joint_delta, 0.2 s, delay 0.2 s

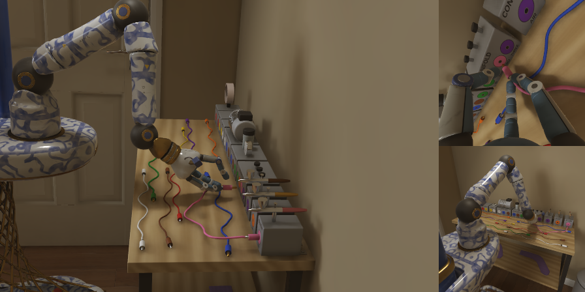R joints 8 50 -25 122 -39 -57 -153, 585 -177 43, 82 2 -57, -57 1 -82, 18, tips 0 -32 146, 5 4 150, -12 5 150. Torso joints 528. Base. Camera 405 -1501 660, 13 93 -35, 99 -11 6

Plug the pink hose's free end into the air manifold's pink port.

R501494499494491508509485t500499501i489500496m513497494 B500500500
